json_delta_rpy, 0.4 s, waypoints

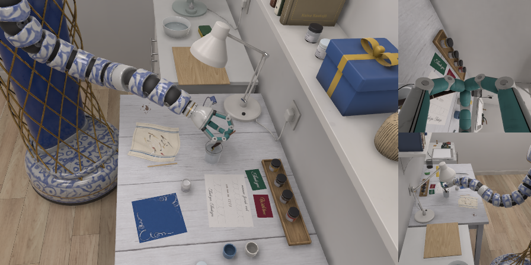R 894 68 152, 92 23 -31, 39 -54 74, 2, tips 0 -7 132, 8 3 132, -10 7 132. Camera 1215 -679 994, -35 59 -73, 79 60 10

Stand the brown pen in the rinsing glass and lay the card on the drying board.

{"arm": {"position": {"x": -0.5, "y": 0.1, "z": -28.8}, "rotation": {"roll": 0.0, "pitch": 0.1, "yaw": 0.0}, "grip": 0.00, "thumb": {"thumb_x": 0.0, "thumb_y": 2.0, "thumb_z": -1.1}, "index": {"index_x": -4.6, "index_y": -0.7, "index_z": -3.5}, "middle": {"middle_x": 4.1, "middle_y": -3.6, "middle_z": -2.6}}}
